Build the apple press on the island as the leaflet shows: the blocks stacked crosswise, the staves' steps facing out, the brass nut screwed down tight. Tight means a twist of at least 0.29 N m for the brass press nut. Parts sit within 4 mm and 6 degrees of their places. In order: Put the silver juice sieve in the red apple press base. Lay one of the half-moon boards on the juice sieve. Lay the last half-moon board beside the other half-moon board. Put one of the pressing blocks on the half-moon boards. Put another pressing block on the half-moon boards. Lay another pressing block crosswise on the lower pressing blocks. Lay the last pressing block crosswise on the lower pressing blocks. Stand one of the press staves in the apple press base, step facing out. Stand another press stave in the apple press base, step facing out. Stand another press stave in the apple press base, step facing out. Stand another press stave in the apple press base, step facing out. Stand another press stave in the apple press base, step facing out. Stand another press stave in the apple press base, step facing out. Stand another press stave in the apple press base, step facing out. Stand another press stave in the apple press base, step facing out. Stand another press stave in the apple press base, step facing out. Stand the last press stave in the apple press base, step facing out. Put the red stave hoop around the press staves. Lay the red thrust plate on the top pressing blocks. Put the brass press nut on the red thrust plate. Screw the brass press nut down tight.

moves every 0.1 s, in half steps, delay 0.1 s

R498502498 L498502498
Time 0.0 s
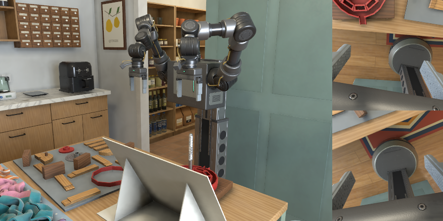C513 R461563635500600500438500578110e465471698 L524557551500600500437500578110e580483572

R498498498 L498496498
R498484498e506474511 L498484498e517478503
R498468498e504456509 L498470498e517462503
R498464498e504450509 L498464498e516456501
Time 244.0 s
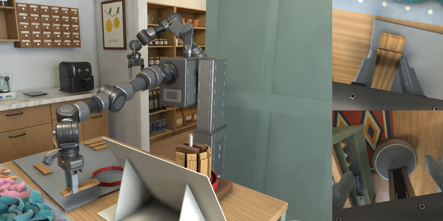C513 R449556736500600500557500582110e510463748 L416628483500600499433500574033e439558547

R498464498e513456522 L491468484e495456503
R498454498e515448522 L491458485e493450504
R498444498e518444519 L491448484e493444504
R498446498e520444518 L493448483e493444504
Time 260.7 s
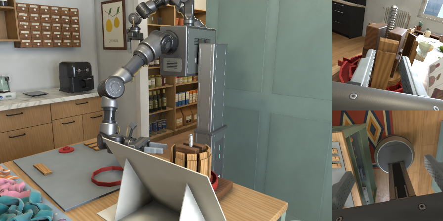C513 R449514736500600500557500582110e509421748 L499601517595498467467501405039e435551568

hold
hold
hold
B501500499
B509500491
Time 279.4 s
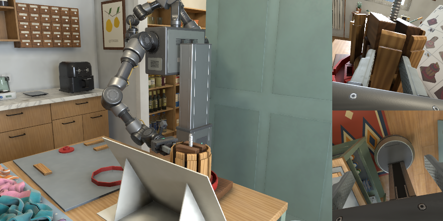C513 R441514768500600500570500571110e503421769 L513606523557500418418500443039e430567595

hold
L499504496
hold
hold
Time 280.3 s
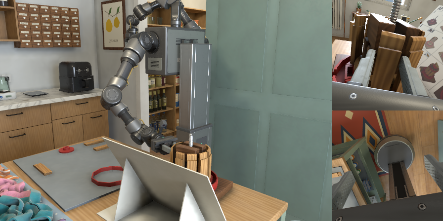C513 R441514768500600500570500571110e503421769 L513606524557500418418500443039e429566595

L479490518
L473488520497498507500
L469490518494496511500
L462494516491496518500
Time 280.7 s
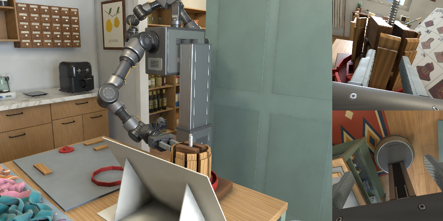C513 R441514768500600500570500571110e503421769 L509603527557501418418497443039e424564595

L458502513491496524500
L453510509487494529500
L450516506484492534504
L446524505485490536500
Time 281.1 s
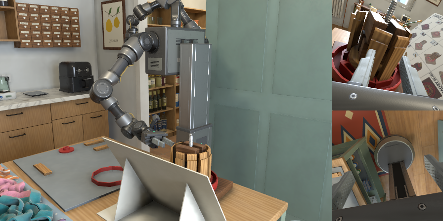C513 R441514768500600500570500571110e503421769 L501602531559505420421481441039e416557594

L444526503483490538500
L442530506483490538500
L442530506485490538500
L442530506485490536500
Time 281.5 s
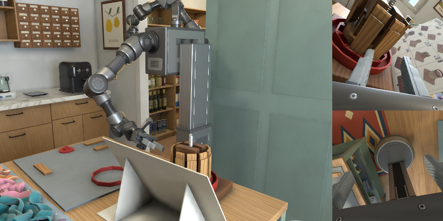C513 R441514768500600500570500571110e503421769 L491606532563511423434455440043e410551593

L442530506485488536500
L440530506485488538500
L438526506485488538500
L438526506485486536500
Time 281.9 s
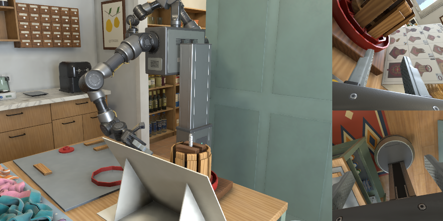C513 R441514768500600500570500571110e503421769 L479611534564520426453435441043e406546592

L438526506485484536500
L436524507485484536500
L435524509487484535500
L435522509487484535500
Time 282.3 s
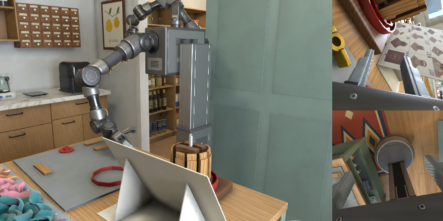C513 R441514768500600500570500571110e503421769 L467615536566528430477419445043e402540591

L434520507487482535500
L434518507487482535500
L432518508487482535500
L432518508487480535500
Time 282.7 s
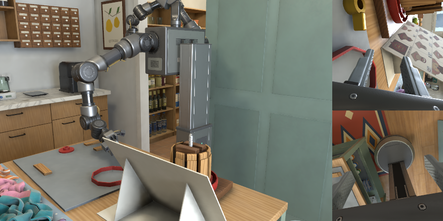C513 R441514768500600500570500571110e503421769 L455618538566538435503412452043e399534591

L430516508489480535500
L430514508489478535500
L430514508488478533500
L431516510488478533500
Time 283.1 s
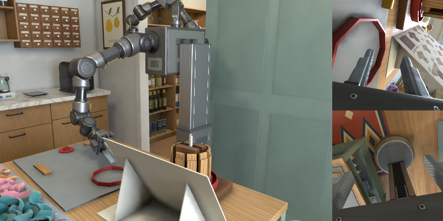C513 R441514768500600500570500571110e503421769 L441621540564549440531413462043e397529590

L428516508488478533500
L426516509490476533500
L428516506490476533500
L428518508490476533500
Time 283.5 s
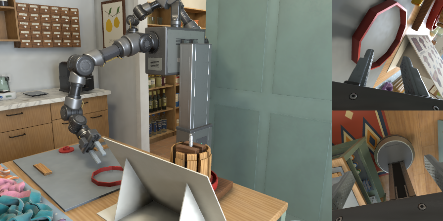C513 R441514768500600500570500571110e503421769 L428622542561558446555420476043e395525590

L428518506492474532500
L426518507492474532500
L425516505492474530500
L424516507494472530500
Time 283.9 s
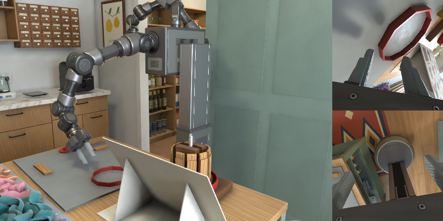C513 R441514768500600500570500571110e503421769 L414625544555568452574434492043e394524590

L426514507494472530500
L424512505494472530500
L425510505496472529500
L423510503496470529500
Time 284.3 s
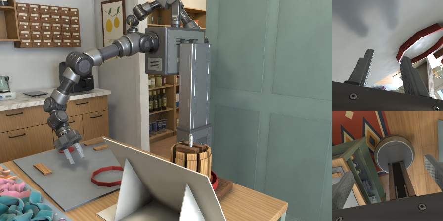C513 R441514768500600500570500571110e503421769 L400626546549577459586450510043e393524592

L423508503496470529500
L423508503498470529500
L423504501498470529500
L423504501500468529500
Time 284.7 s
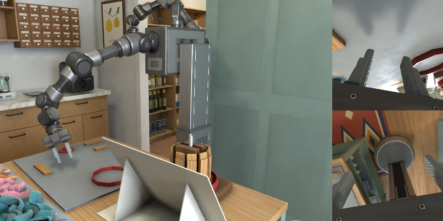C513 R441514768500600500570500571110e503421769 L386626548540585466590469530043e392525593

L425502501501468526500
L424502499501468526500
L424500495501468526500e495466493
L427500494501470524500
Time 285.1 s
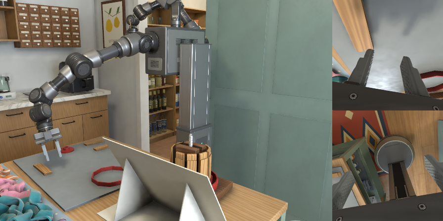C513 R441514768500600500570500571110e503421769 L373625550530592474586486549043e391526595

L435500493502472522500
L445504493502478518500
L455504491501482514500
L465506491502488508500
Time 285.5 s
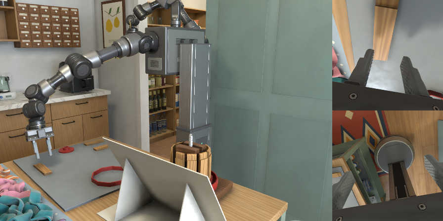C513 R441514768500600500570500571110e503421769 L362623550519596479577499564043e390527597

L473506489501492504500
hold
hold
hold
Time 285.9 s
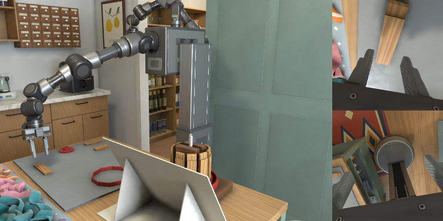C513 R441514768500600500570500571110e503421769 L359622551516597480573502569043e390528598

hold
hold
L485512487
L483512487
hold
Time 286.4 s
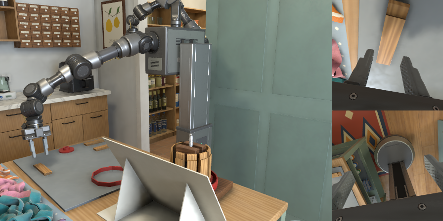C513 R441514768500600500570500571110e503421769 L358622551516597480573502569043e390528598

L487514488
hold
hold
L487516486
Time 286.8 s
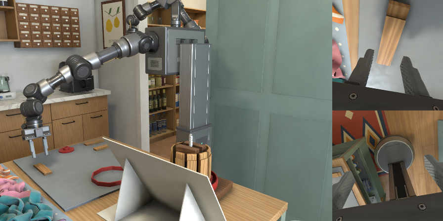C513 R441514768500600500570500571110e503421769 L358623551516597480573502569043e390529599

L487524486e505472483
L489534486502498500500
L495542487
L498548488502498500500e507484482
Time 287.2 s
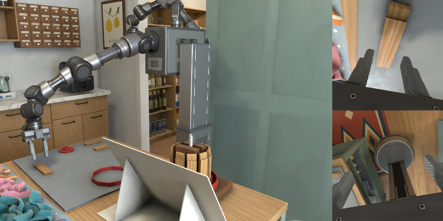C513 R441514768500600500570500571110e503421769 L358625550516597481573502569043e390531599

L493552487e506496491
L491552485e505506497
L493552483e508512498
L494544481e504492489
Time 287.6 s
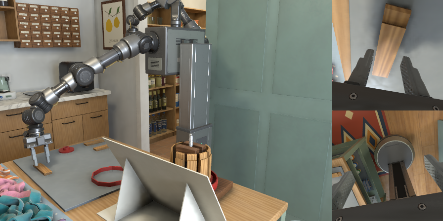C513 R441514768500600500570501571110e503421769 L360634551517597481573501569043e393540602

L492534481500500500500e497474484
L580572490505504474500e518520496
L487522486500500500500e492476489
Le477452488
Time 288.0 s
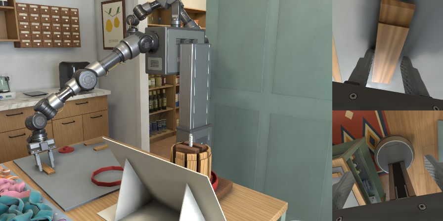C513 R442514768500600500571501571110e503421769 L366638550522596481574497567045e396544602

R493500487 L482514481500500500503e478444482 B500500500
R491500485 L482514481
L484514481500500498503
hold
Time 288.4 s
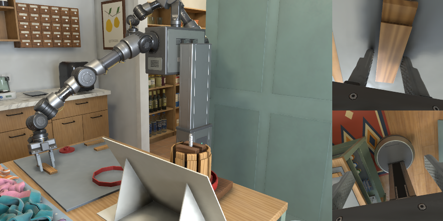C513 R441514767500600500570500571110e503420769 L365638549521596481574497567045e395541601

hold
hold
L488512490
L486510491
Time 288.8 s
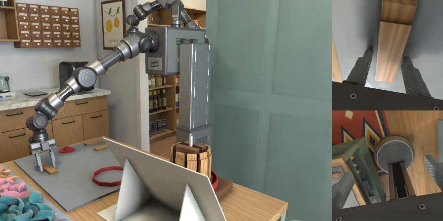C513 R442514768500600500571501571110e503420769 L366638549521596480574497567045e395542601

L486508491502498502500
L486508491500496502500
L486510493500494502500
L485512497500492502500
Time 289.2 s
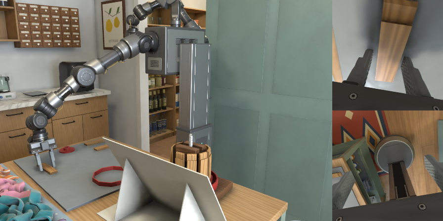C513 R442514767500600500571500571110e503420769 L365637550521596481573497568045e394540600

L483512497501490504500
L483514495501490504500
L485514495500492502500
L488512492500494502500
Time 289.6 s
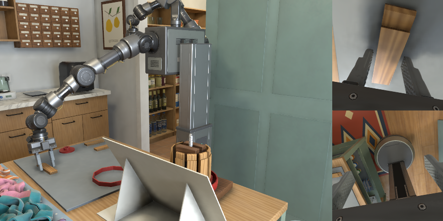C513 R442514767500600500571500571110e503420769 L364637551520596483569499572045e394539600

hold
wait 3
R496502499
L490512490
L490512492
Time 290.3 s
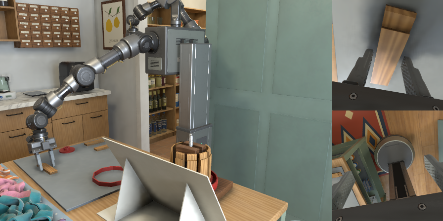C513 R442514767500600500571500571110e503420769 L364637551519597483568499573045e394539600

hold
hold
L490512490500500498460
L490512490500500498460
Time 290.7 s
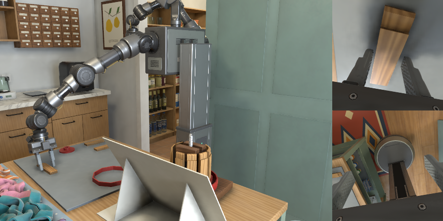C513 R442514768500600500571500571110e503420769 L364638552519597483568499573045e393538600

L490512490500500500460
L489512488500498500460
L489512488500498500490
L490512490500500500490
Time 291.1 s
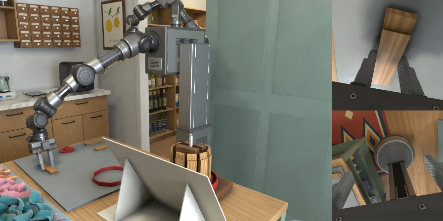C513 R441514768500600500571500571110e503420769 L364637552520597483568499573033e393539600

L489512488500500500490
hold
hold
hold
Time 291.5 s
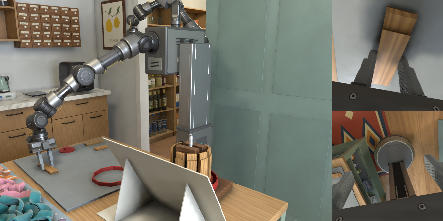C513 R442514767500600500571500571110e503420769 L364638552520597483568499573033e393539601

hold
L490508490
L490506490
L490500490
L490494492
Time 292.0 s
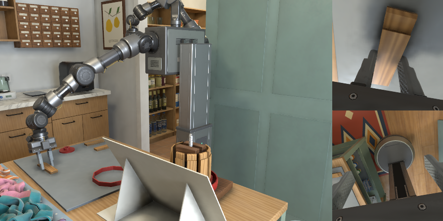C513 R441514767500600500571500571110e503420769 L364637552520597483568499573033e393538600

L492488491
L494482491502500498500
L498480490502504498500
L504482491499510496500
